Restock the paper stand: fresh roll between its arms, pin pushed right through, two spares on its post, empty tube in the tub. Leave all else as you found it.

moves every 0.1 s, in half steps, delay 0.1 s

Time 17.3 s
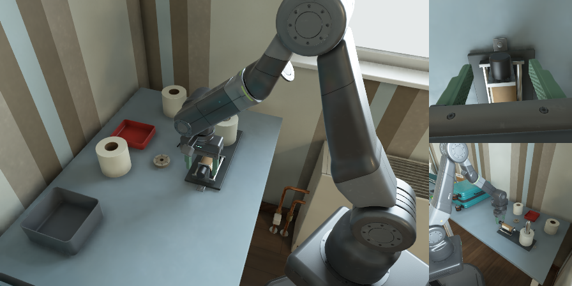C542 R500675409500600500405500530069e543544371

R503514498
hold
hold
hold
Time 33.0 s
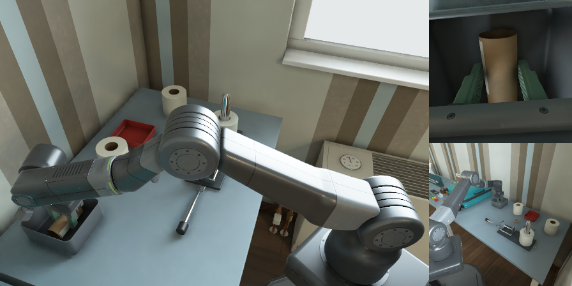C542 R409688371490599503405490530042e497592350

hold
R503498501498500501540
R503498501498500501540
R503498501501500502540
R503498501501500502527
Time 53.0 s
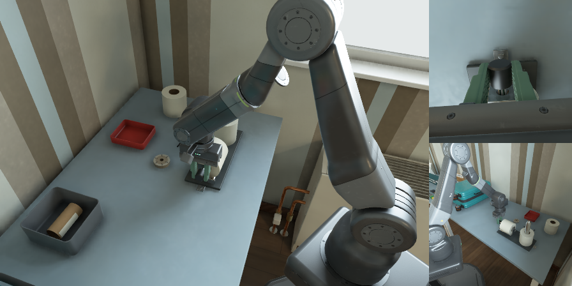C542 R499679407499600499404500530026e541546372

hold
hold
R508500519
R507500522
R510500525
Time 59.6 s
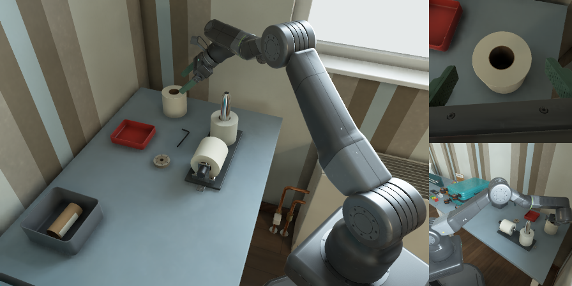C542 R477661508429570497497500600110e551582429

R493516497
R486528497
R480542499
R476556500502500499500
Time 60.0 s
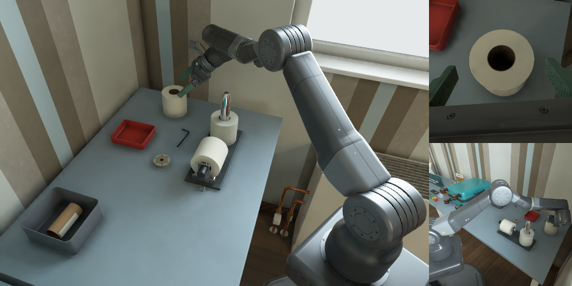C542 R475666508429571497497500600110e549585430

R473560499
R473556496
R476546497
R482530498
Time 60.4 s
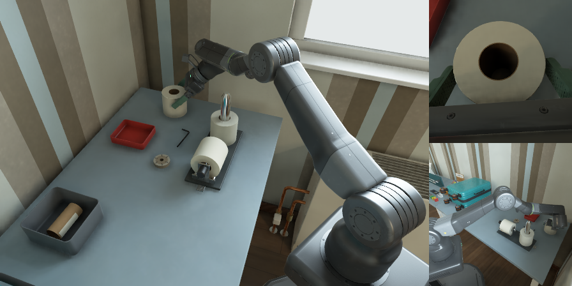C542 R469679509430571498497500600110e545594432

R489516498
R496506498
R499502498
hold
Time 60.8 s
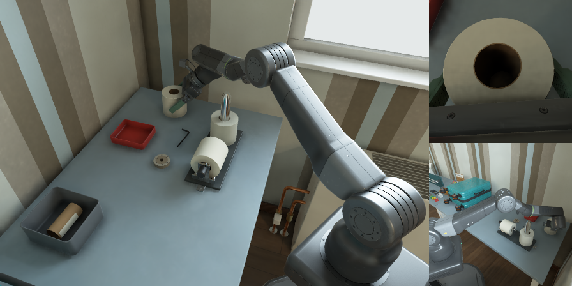C542 R467683508430571498497500600110e543598433

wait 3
R501496497
R502496499
hold
hold
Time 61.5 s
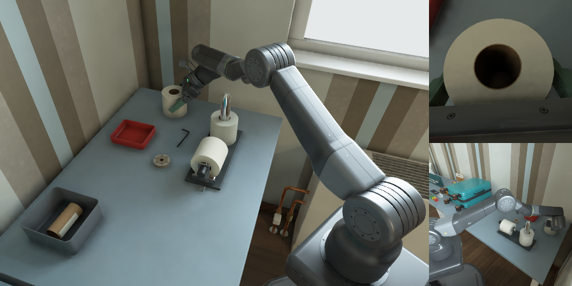C542 R467683509429571498497500600110e543598433

hold
R501498497500500500475
hold
hold
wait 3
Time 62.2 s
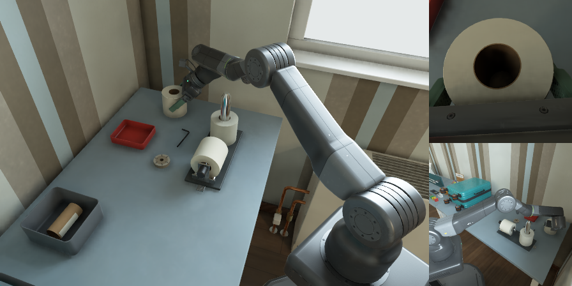C542 R467683509430571498497500600095e543598433

R501494497
R501480497
R502460496
R507436493
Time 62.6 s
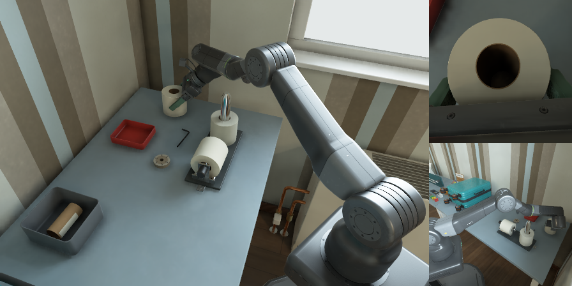C542 R467681509430571498497500600089e543597433

R516418484
R533414470
R548418457
R556418450
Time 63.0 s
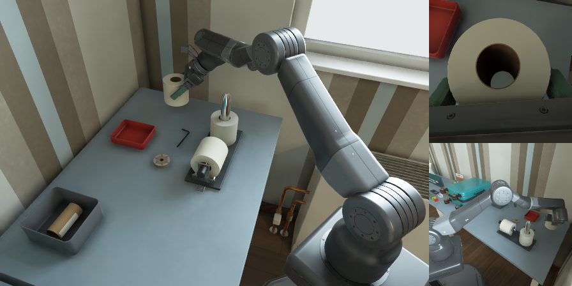C542 R470666505429571498497500600089e547584428

R557420449
R557420449
R556420447
R556420447
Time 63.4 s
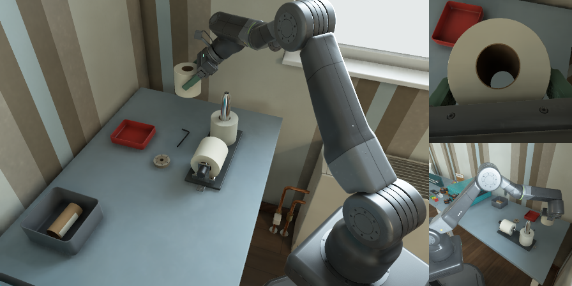C542 R483648494429571498497500600089e556564417

R559422448500500500500
R559424448
R559430445
R566450441
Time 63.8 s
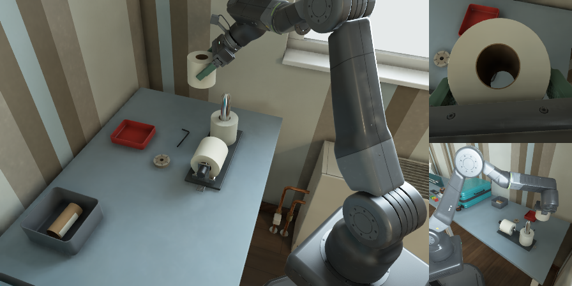C542 R496631483429571499497499600089e566548404

R569472438
R563496443
R552512452
R534516468
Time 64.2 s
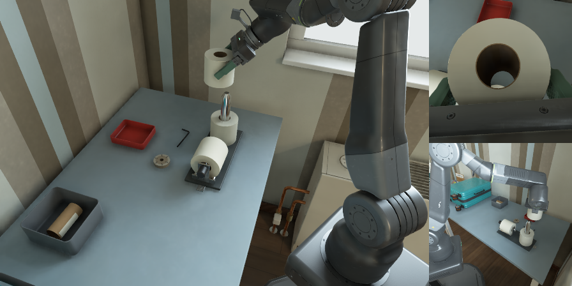C542 R510625471429571499497499600089e576539392

R521510481
R510504490
hold
hold
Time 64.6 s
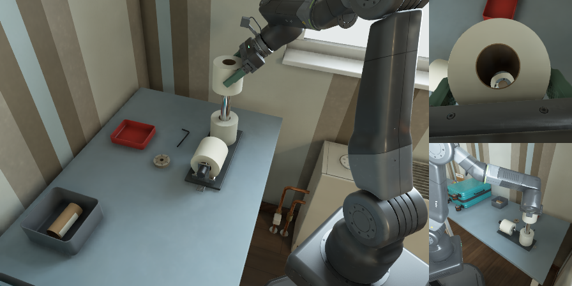C542 R515627466429571498497500600089e578537389

hold
hold
R501512497
R501528497
R501544497
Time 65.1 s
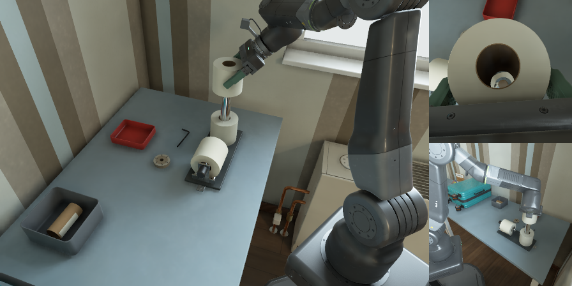C542 R515629466429571498497500600089e578537390

R502556499
R502570499
R501578497
R501576497
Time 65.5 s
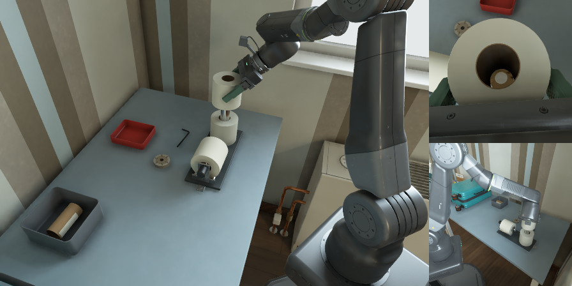C542 R515643466429571498497500600089e576541396

R501568497
R502546499
R502524499
R501508497
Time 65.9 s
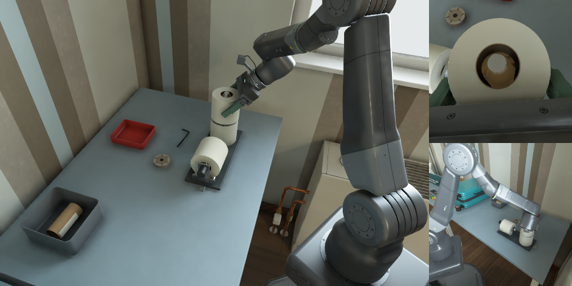C542 R515657466429571498497500600089e573546404

hold
R501498497
hold
R502498499500500500521
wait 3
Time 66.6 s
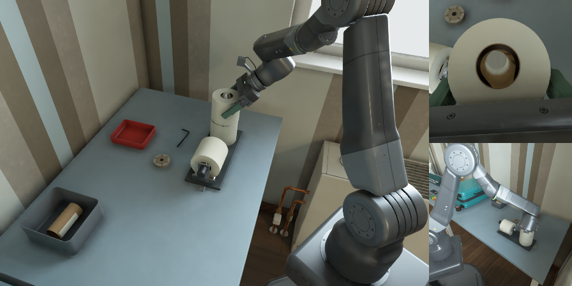C542 R515657466429571498497500600089e573547405

hold
hold
R501498497
R505490497
R513480498
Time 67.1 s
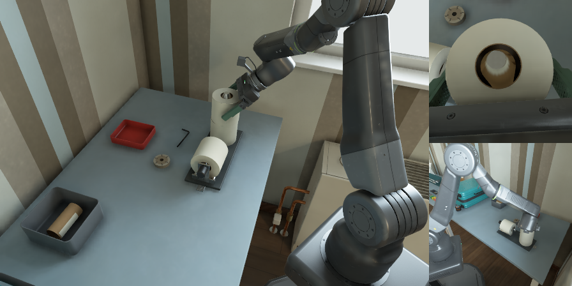C542 R515657466429571498497500600110e573547405

R526466499
R535450498
R542436498
R548430499
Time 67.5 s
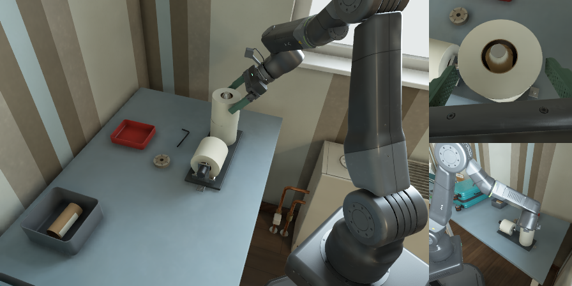C542 R522648466429571498497500600110e576543401

R550430500
R546434500
R533450499
R521470498
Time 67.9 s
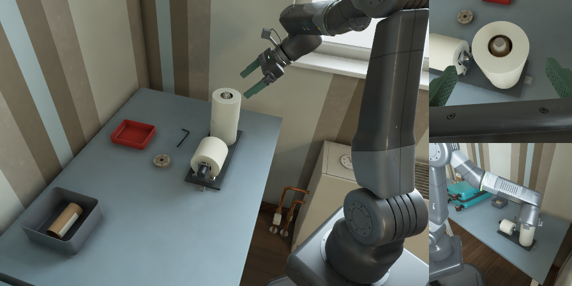C542 R532634467429571498497500600110e583538392

R509486499
R503494498
hold
hold
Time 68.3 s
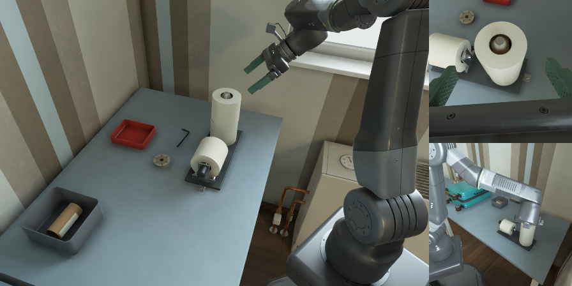C542 R534631467429571498497500600110e585537390

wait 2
R499500498
R498502497
hold
R501498497
hold
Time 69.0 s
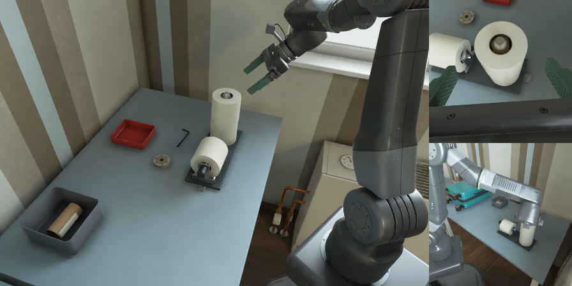C542 R534632467429571498497500600110e585537391

hold
hold
hold
hold
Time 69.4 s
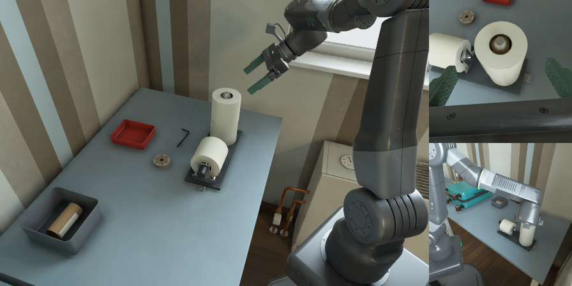C542 R534631467429571498497500600110e585537390

hold
hold
hold
hold
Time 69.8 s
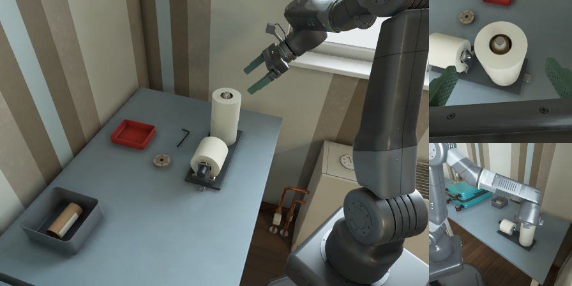C542 R534631467429571498497500600110e585537390

done
